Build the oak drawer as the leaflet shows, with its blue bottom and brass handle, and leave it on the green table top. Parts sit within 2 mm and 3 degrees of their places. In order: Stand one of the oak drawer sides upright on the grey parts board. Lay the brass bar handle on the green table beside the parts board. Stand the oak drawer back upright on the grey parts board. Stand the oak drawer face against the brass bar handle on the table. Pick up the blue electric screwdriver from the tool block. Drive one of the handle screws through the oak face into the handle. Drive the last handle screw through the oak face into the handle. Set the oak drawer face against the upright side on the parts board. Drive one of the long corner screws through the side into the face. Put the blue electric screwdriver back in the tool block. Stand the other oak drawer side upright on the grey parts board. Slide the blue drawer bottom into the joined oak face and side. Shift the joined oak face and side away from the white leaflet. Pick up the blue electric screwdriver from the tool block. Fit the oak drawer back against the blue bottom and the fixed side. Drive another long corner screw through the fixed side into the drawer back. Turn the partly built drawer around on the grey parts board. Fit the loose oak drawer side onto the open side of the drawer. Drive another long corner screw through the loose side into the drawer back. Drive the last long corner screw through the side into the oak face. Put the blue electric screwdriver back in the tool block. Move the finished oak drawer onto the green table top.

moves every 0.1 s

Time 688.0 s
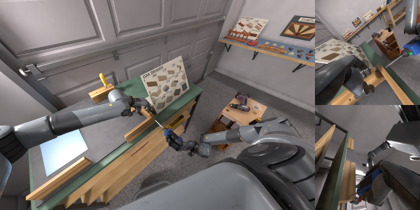C548 R516650324430491571442449437036t512519622i526569625m506575625r486564620e600586299 L474636358508600504424509435029t517476623i526431625m506430624r485430621e394569279

hold
R494500510
hold
R493500510
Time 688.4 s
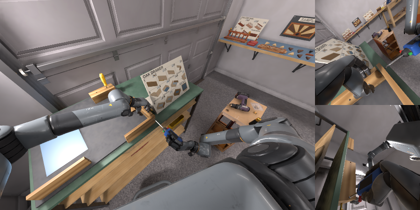C548 R515650324430491571442449437036t512519622i526569625m506575625r486564620e600586299 L474636358508600504424509435029t517476623i526431625m506430624r485430621e394569279

hold
hold
Li500500499
R494500510
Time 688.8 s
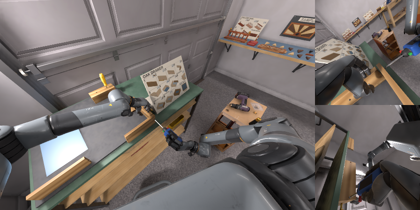C548 R515650324430491571442449437036t512519622i526569625m506575625r486564620e599586299 L474636358508600504424509435029t517476623i526431624m506430624r485430621e394569279

hold
Li500499501
R494500510
R494500511
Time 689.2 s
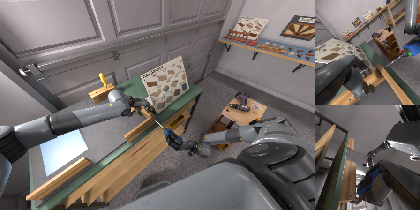C548 R515650324430491571442449437036t512519622i526569625m506575625r486564621e599586299 L474636358508600504424509435030t517476623i526430625m506429624r485430621e394569279

R493500511
hold
hold
R493499511
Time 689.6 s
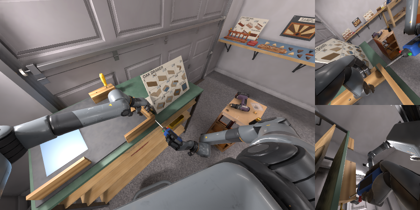C548 R515650325430491571442449437036t512519622i526569625m506575625r486564621e599586299 L474636358508600503424509435030t517476623i526430625m506429624r485430621e394569279

hold
Li500499500
R493500511 Lm500490506
hold
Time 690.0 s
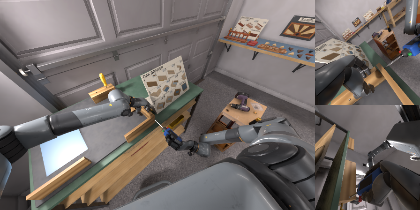C548 R515650325430491571442449437036t512519622i526569625m506575625r486564621e599586299 L474636358508600504424509435030t517476623i526430624m506429624r485430621e394569279

hold
Rr500496498
hold
R493499511
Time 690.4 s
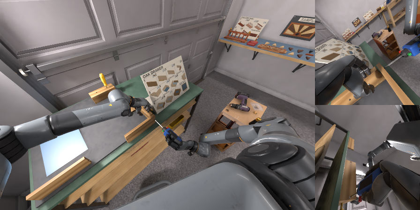C548 R515650325430491571442449437036t512519622i526569625m506575625r486564620e599586299 L474636358508600504424509435030t517476623i526430624m506429624r485430621e394569279

Rr501494498 Lm500490506
R493500512
Li500498501
Rt510545482m500484495r500495499
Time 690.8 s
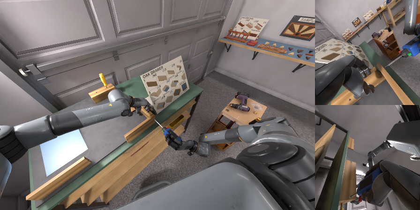C548 R515651325430491571442449437036t512519622i526569625m506575625r486564620e599587299 L474636358508600504424508435030t517476623i526430625m506429624r485430621e394569279

hold
R492499511
Rr500497499
hold
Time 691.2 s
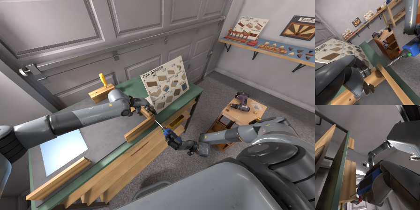C548 R514650325430491571442449437036t512519622i526569625m506575625r486564620e599587299 L474636358508600504424509435030t517476623i526431625m506429625r485430621e394569279

hold
hold
R493500512 Lm500491505
hold
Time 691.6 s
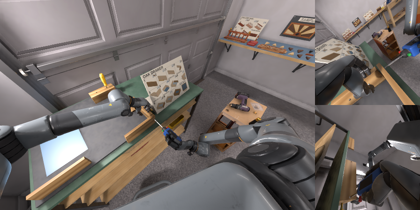C548 R514651325430491571442449437036t511519622i526569625m506575625r486564620e599587299 L474636358508600504424509435030t517476623i526430625m506429625r485430621e394569279

Li500497500m500491506
R492499512
hold
Li500499500
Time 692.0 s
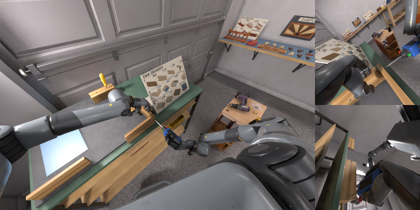C548 R514650325430491571442449437036t511519622i526569625m506575625r486564620e599587299 L474636358508600504424509435031t517476623i526428625m506430624r485430621e393569279

hold
hold
Li500501500
hold
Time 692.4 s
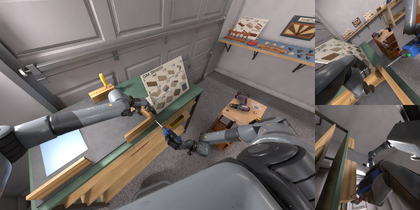C548 R514650326430491571442449437036t511519622i526569625m506575625r486564620e599587299 L474636358508600504424508435030t517476623i526428625m506430624r485430621e394569279

R493499512498500501500
Li500502500
L497528495
hold
